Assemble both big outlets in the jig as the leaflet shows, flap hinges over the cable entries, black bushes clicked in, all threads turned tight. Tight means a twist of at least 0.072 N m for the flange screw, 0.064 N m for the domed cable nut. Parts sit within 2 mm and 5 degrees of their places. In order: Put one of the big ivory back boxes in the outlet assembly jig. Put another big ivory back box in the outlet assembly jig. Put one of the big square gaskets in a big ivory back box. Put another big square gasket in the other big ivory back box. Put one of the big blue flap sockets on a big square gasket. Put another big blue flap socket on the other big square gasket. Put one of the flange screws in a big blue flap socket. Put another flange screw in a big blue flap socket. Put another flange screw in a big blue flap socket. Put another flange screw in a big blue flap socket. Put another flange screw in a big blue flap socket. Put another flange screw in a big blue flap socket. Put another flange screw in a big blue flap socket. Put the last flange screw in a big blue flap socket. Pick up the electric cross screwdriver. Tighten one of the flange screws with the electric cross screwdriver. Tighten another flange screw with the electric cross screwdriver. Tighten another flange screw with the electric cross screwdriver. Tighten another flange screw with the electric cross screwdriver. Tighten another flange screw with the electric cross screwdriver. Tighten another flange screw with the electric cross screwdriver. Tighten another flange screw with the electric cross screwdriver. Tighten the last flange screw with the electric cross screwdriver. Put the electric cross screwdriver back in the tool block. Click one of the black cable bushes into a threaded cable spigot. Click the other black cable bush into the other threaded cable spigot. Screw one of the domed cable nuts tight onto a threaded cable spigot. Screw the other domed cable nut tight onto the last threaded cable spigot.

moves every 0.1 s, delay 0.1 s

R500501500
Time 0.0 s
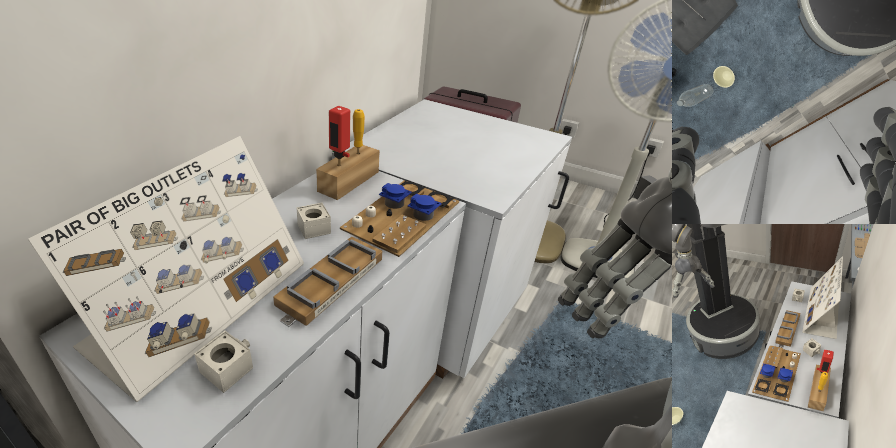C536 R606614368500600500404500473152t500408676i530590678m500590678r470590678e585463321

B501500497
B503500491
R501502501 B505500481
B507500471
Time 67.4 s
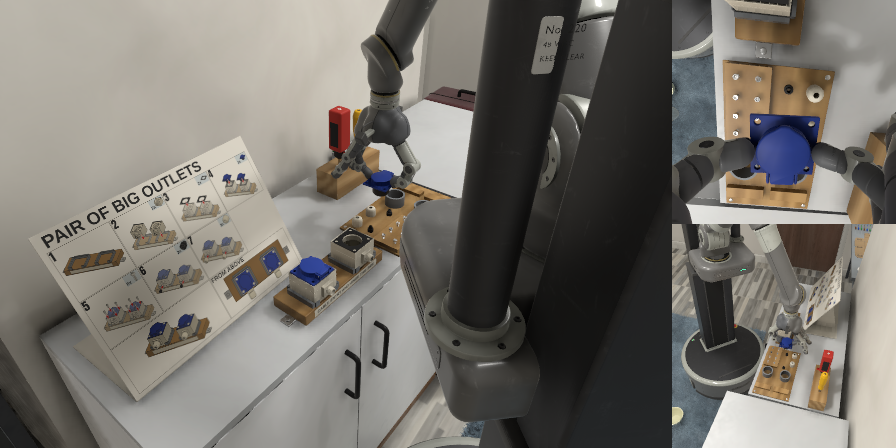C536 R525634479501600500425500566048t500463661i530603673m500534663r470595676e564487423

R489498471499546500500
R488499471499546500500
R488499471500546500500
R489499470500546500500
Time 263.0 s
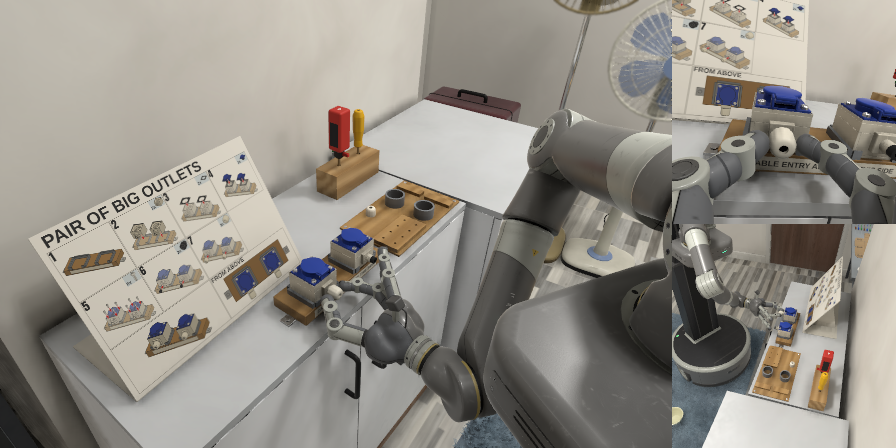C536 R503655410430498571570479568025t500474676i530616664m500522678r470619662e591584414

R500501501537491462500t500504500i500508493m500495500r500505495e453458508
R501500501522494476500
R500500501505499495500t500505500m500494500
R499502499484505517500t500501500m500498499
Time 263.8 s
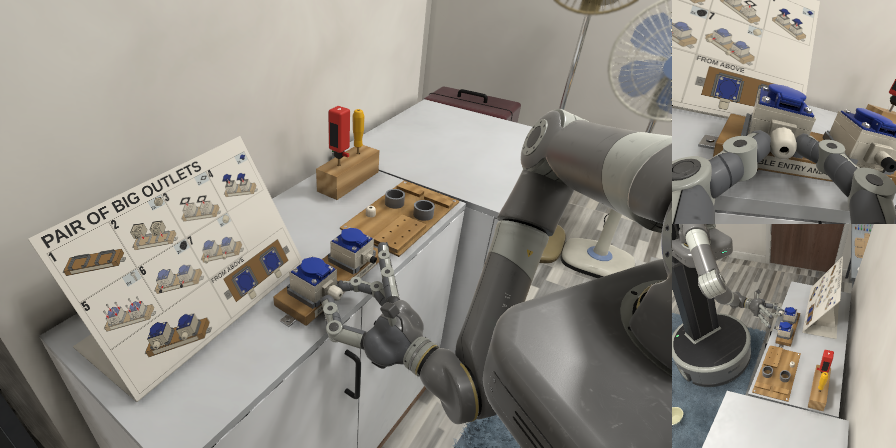C536 R503655410430499572571486569020t500476676i530619662m500519678r470620661e589584414

R500501500495499504500t500498500i500502498m500502500
R500502500518500485500t500497500m500504500
R501502500536500470500t500496500m500504500e474493503
R500501500541496462500
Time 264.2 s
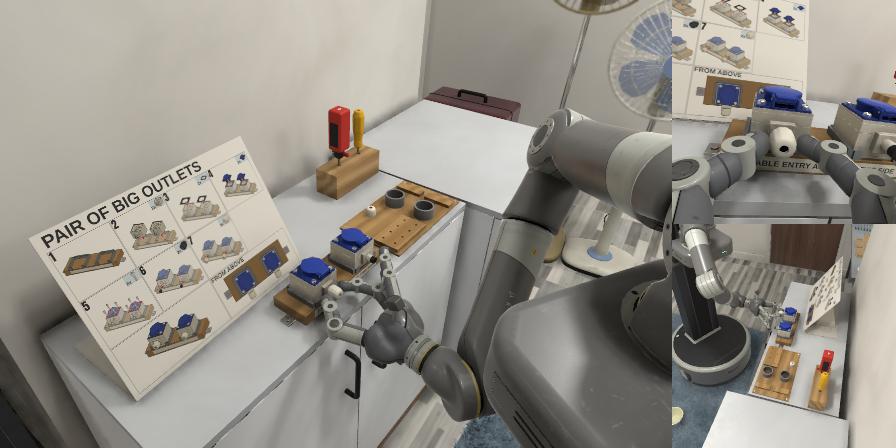C536 R503655410429498571570479569025t500474676i530618663m500522678r470620661e591584414

R500500501537492462500t500505500i500507494m500495500r500505496e454460507
R501500502522494476500t500505500
R500500501505499495500t500505500m500494500
R499502499484505517500t500501500m500497499
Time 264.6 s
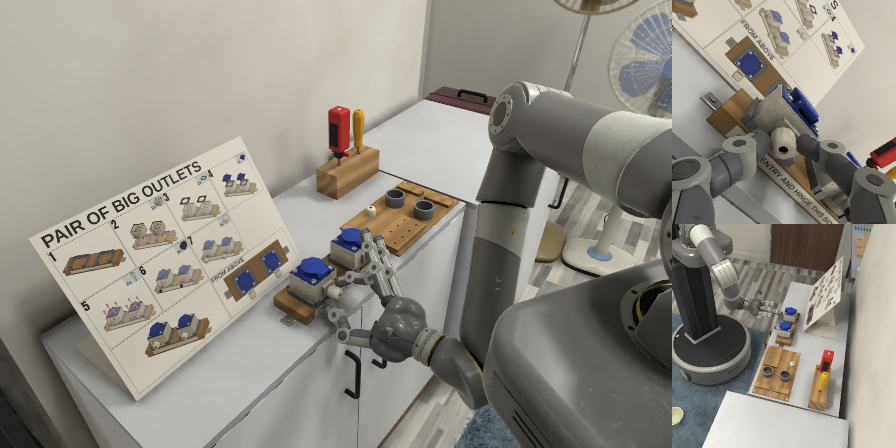C536 R503655410423500564543426552022t500475676i530623658m500521679r470622659e575573416

R499503499468509534500t500505498i500499501m500491496r500501499e543533495
R500502500459506539500t500508497i500494505m500485494r500496503
R500501500459501535500t500507498m500488496r500496504e533504498
R500500500475499521500t500502500i500499500m500497500r500501499
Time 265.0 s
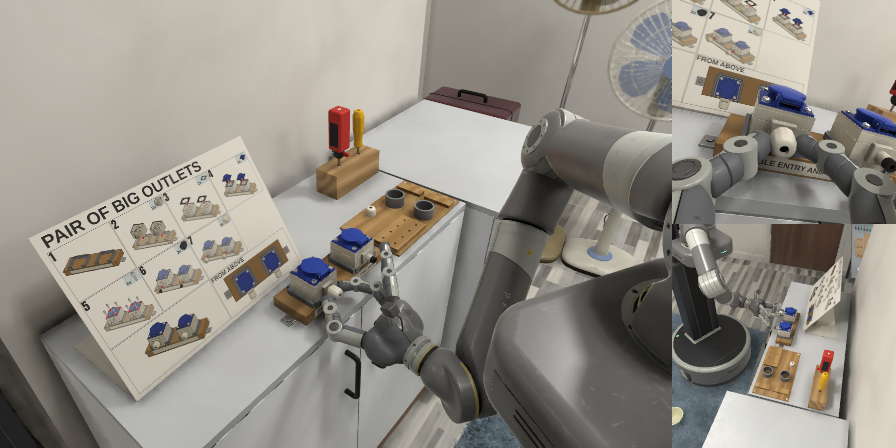C536 R503655410430499571571486569019t500477676i530621660m500519678r470618663e589584414

R500501500495499505500t500498501i500505496m500502501r500505496
R500501500518500485500t500497500i500504497m500503500
R500501500536501470500t500496500i500503497m500504500e474494503
R500501500542496463500
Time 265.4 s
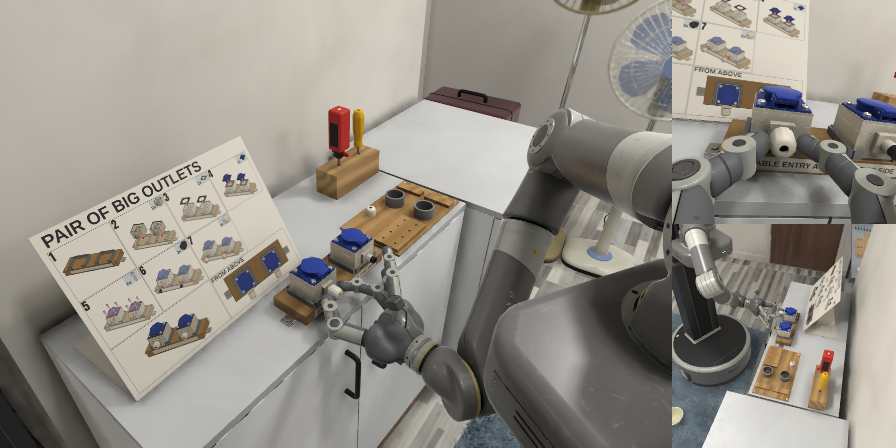C536 R503655410430498571570479569024t500474676i530624658m500522679r470622660e591584414

R501501501537491462500t500506499i500501499m500493499r500503497e454460507
R501500502522494476500t500506500m500493499
R499500501505499495500m500493499
R499502499484505517500t500502499i500503497m500496498r500501499
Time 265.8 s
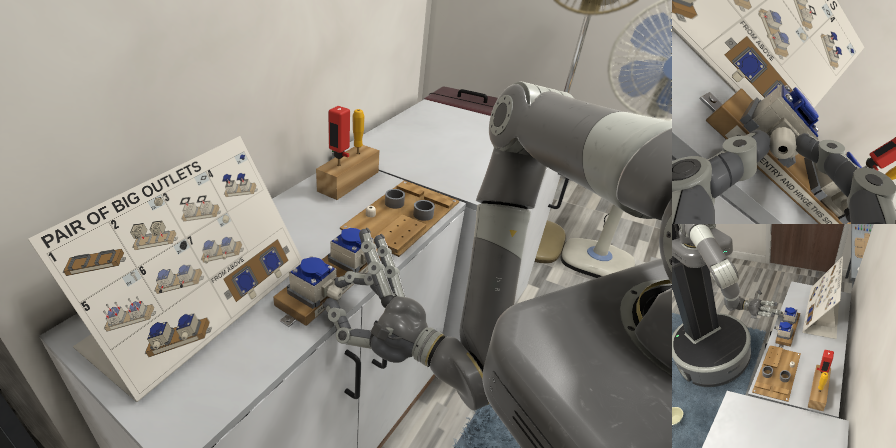C536 R503655410423499564543426552021t500476676i530622659m500520679r470624657e575573416

R499503499468509533500t500505498i500499500m500490496r500496504e542532495
R499502500459506538500t500508497i500495504m500484494r500493506
R500501501459501535500t500509497i500493506m500483494r500493506e532504498
R500501500474499521500t500509497i500494505r500492506
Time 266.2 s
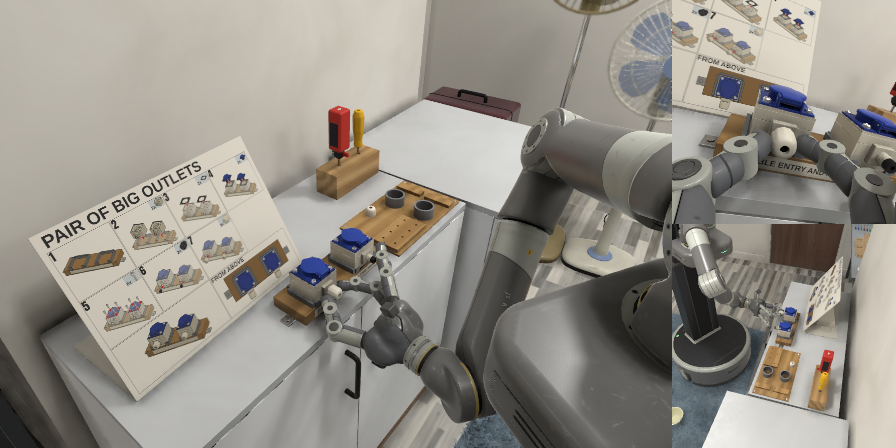C536 R503655410430499571570486570020t500477676i530616664m500520678r470620661e589584414

R500501500492499507500i500495503r500492506
Ri500496503r500492506
Ri500498501r500492505
Rt500507498m500488496r500495503
